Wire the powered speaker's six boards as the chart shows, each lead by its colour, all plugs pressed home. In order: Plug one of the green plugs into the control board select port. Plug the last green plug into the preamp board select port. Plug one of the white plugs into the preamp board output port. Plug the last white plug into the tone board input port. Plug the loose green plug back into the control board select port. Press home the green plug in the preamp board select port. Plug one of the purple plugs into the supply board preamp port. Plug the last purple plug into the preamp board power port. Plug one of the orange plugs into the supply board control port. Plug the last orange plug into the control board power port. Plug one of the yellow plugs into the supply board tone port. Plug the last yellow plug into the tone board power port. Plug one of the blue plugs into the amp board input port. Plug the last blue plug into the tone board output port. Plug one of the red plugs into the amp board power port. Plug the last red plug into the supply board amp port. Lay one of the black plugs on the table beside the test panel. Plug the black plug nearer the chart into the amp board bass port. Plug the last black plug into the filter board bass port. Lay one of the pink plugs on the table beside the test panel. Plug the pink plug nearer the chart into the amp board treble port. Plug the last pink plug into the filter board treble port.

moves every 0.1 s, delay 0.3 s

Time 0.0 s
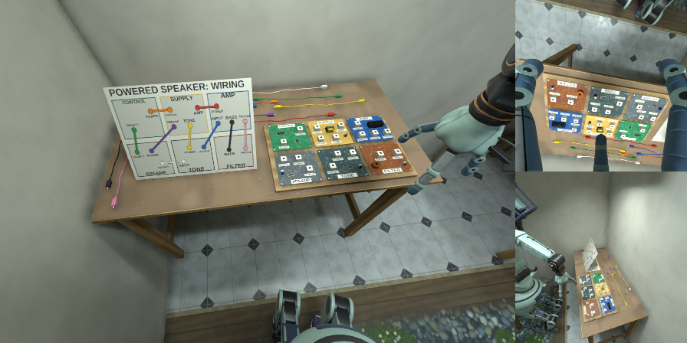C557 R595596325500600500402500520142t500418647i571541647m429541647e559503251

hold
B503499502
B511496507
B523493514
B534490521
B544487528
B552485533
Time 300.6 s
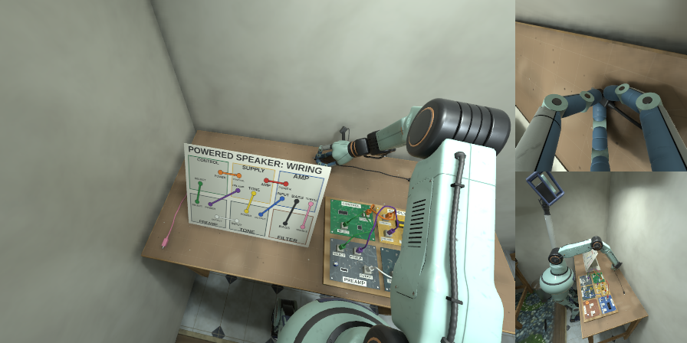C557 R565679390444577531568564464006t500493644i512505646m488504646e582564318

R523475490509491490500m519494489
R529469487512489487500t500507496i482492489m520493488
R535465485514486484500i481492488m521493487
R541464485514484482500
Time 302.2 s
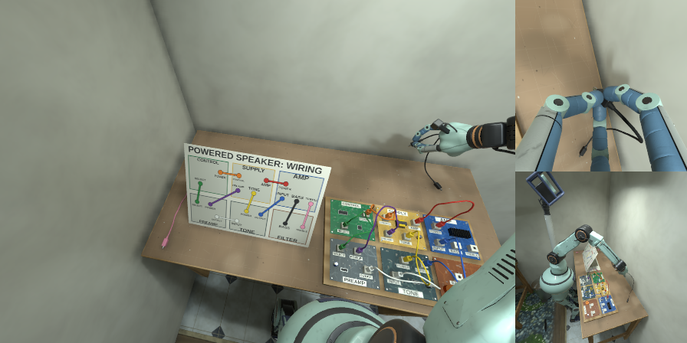C557 R636629369474579555571477566004t500495644i511505645m488504646e600530285

R554476478509484487500m523496487
R549481474508485489500t500504498i479494488
R544486470508485489500
R536493466507485490500t500503498
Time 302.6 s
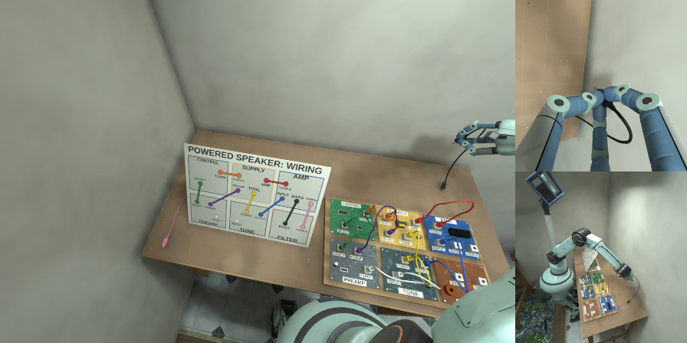C557 R660617361476576560544453577004t500495644i511505645m488505646e610533279

R529499462505486490500
R520506458504485488500
R511511456503484487500t500503499
R502516454502484485500
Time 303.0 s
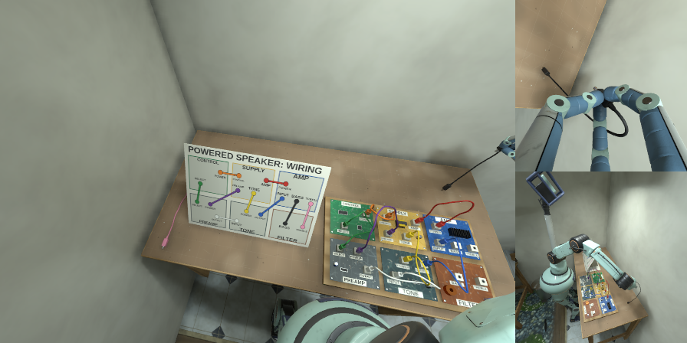C557 R677614346474574562517441579004t500495644i511505645m488505646e619538271

R495520454502483484500t500502499m524496486
R488525454501483486500
R484528455500485489500
R480530458501487493500
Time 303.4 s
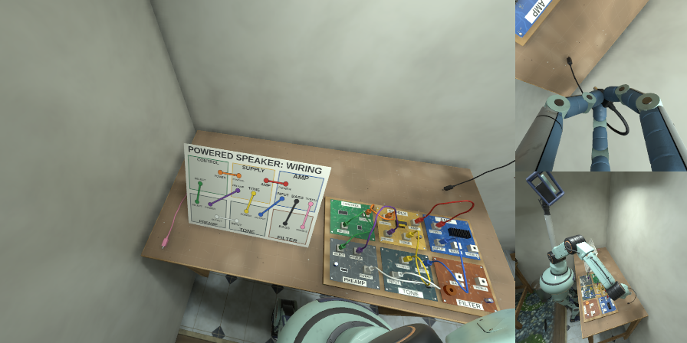C557 R679621326476577559484437576004t500495644i511505645m488505646e620534264

R478530463501489496500
R479532469501492499500t500501499i478495487m524497486
R481534475500495501500t500501500
R485536482500497503500
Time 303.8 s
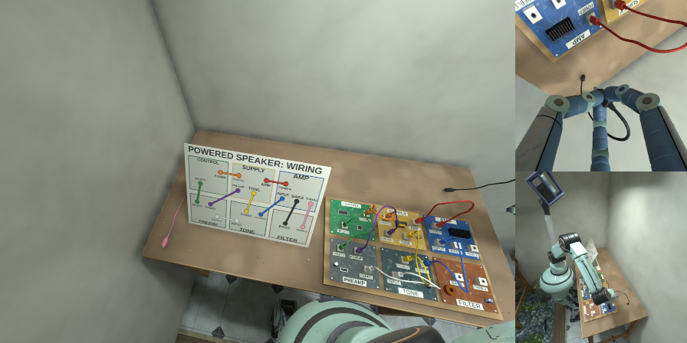C557 R670633308474579556462438569004t500495644i511505645m488505646e620531257

R488537487500498503500
R492535492500499502500
R495532496
R498526499500500501500
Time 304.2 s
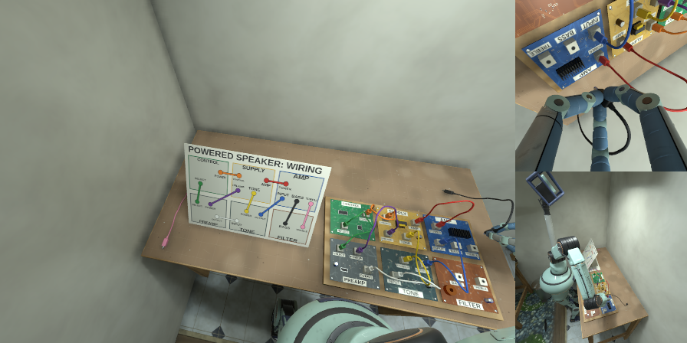C557 R663649299468577555460436566004t500494644i511505645m488505646e625536255

R500521500
R500514500
R500509499m524496486
hold
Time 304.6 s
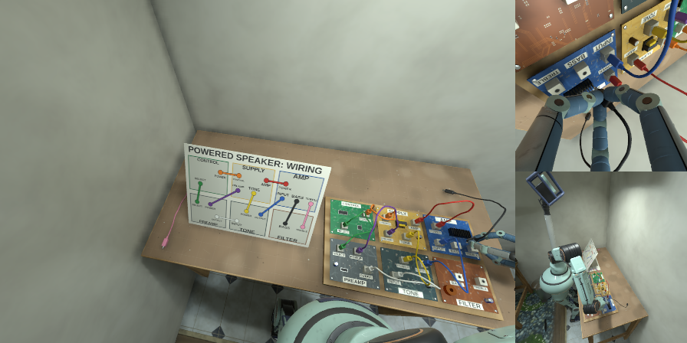C557 R662661298467576556461435566004t500494644i511505645m488505646e630544256

R500501500i477495487
hold
hold
hold
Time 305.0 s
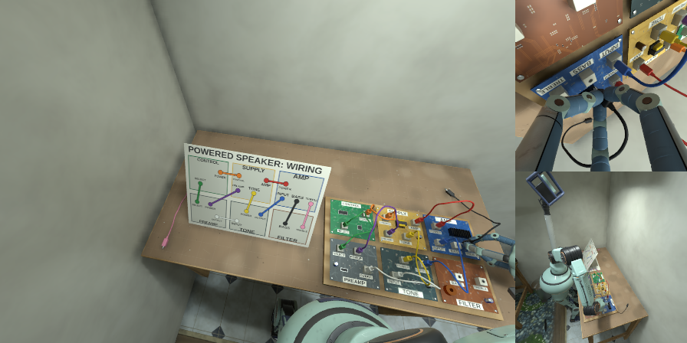C557 R662663297467576555461435566004t500494644i511505645m488505646e631545256

hold
hold
hold
hold
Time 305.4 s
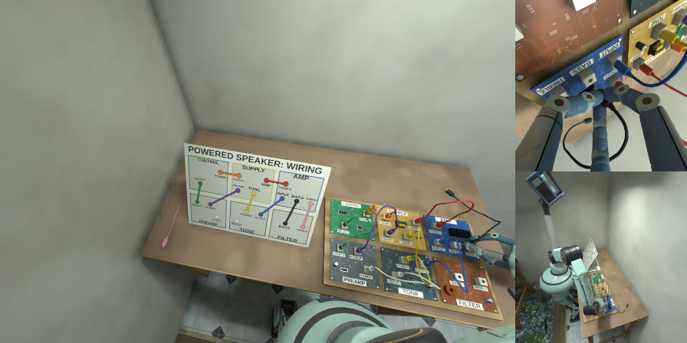C557 R662663298467576555461436566004t500494644i511505645m488505646e631545256

hold
hold
hold
hold
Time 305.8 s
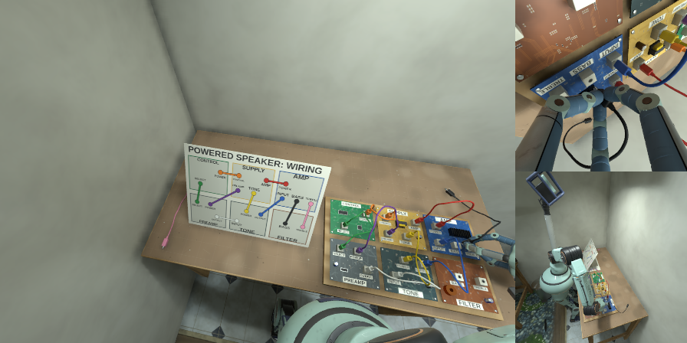C557 R662663298467576555461436566004t500494644i511505645m488505646e631545256

hold
hold
hold
hold
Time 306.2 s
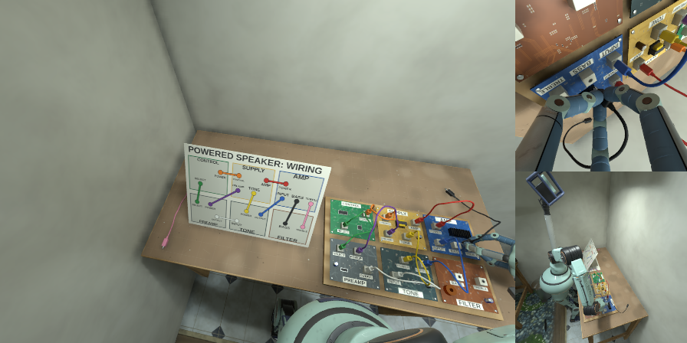C557 R662663298467576555461436566004t500494644i511505645m488505646e631545256

R500503500498503502500
R499506500496506503500
R499507500497505502500
R499506501
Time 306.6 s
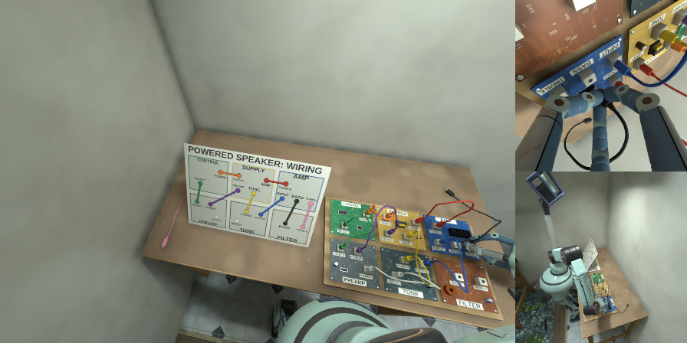C557 R662664298467577555463436567004t500494644i511505645m488505646e631546256

R500506500
R500505500
R500504500
R500504500
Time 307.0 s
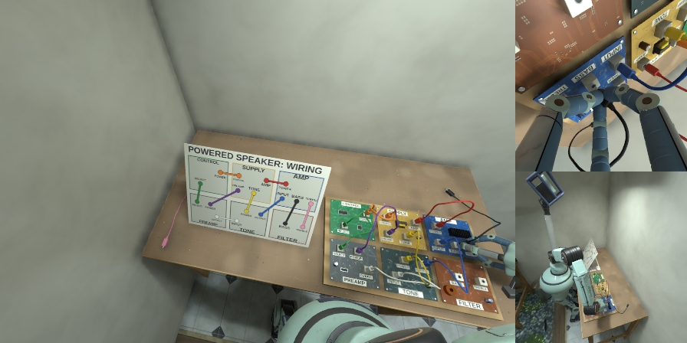C557 R661667298468578555467437570004t500494644i511505645m488505646e632547257

hold
hold
hold
Rt500502498i473492481m529493480
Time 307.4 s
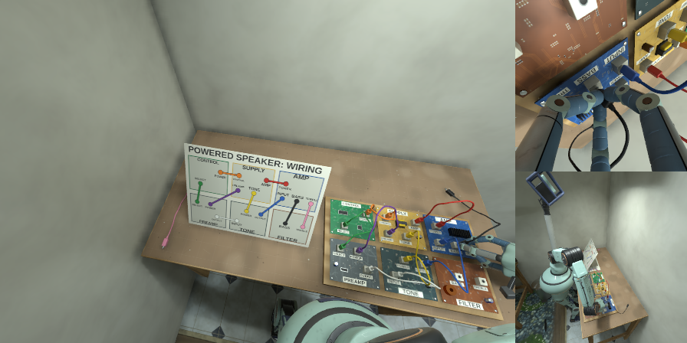C557 R662668297468577555467437570004t500495644i511506645m488505646e633548257

R500503501t500506497i469490477m533490476
R500504501t500506497i468489476m534490475
R499505500499500500500i470491479m532492478
R499507500
R499507501t500504498
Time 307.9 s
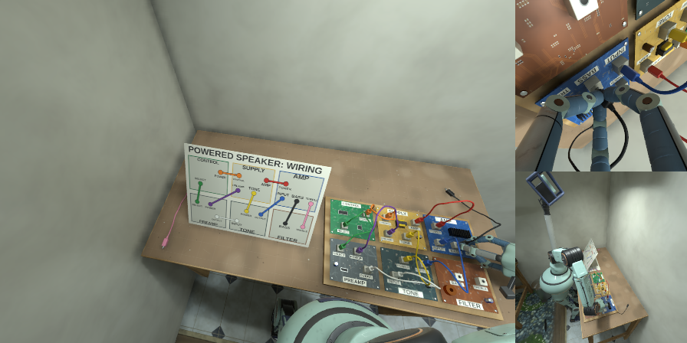C557 R662668298468577555467437570003t500495644i511506645m488504645e633548257

R499507501m532492477
R499507500
hold
hold
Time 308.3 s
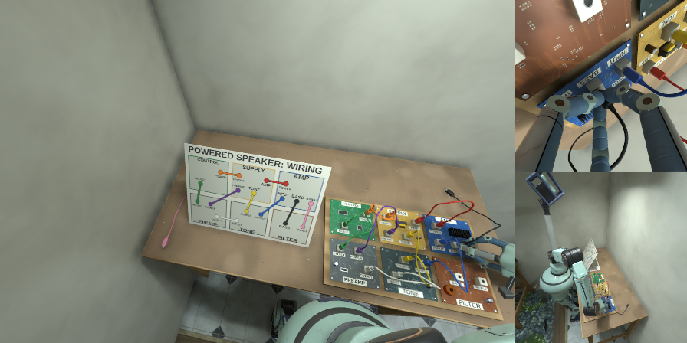C557 R662669297468578554467437571003t500496644i511506645m488505645e633549257

Rt500502499
Ri470490478
Rt500501500i476492485m524490484
R499502501i491497496m510498496
R499500500t500499500i501500500m499501500
R499499500t500497500i502502500m498502500
R500497499t500495500i504502500m497502500
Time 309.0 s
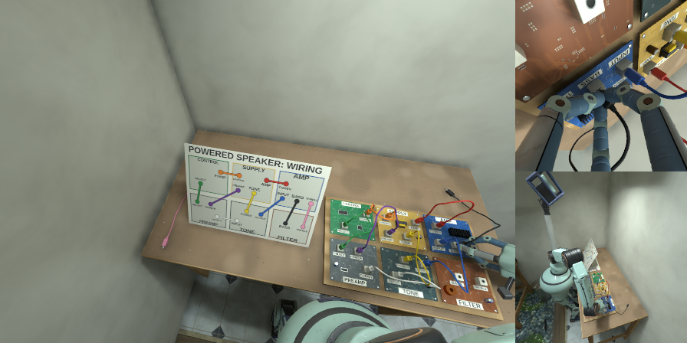C557 R662670297468578555467437571003t500496643i511507645m488506645e633549257

R502492496t500486502i508505501m493505500
R504485491t500487502m493506500
R508476487499500500500t500490502i503501501m497503500
R510468485498500499500t500495501
